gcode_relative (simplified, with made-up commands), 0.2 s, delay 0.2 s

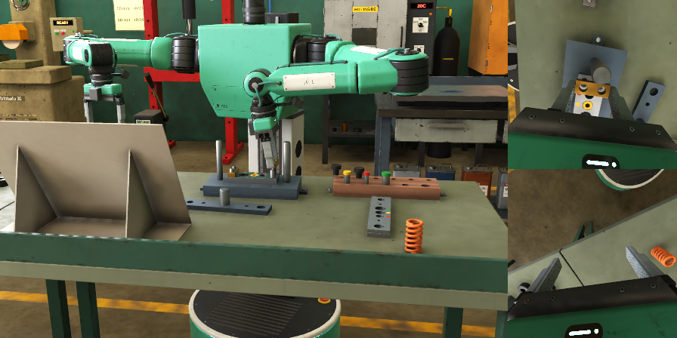R 406 -349 145, 1 0 -100, 0 100 0, 110. L 433 223 88, -3 16 -99, 96 26 1, 55. Base. Camera 1781 804 474, -87 -41 -27, -42 91 -2

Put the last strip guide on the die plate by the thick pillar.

T2 G91 G1 X0.3 Y0.2 Z-0.7 A-0.3 B0.3 C0.0 S45.5
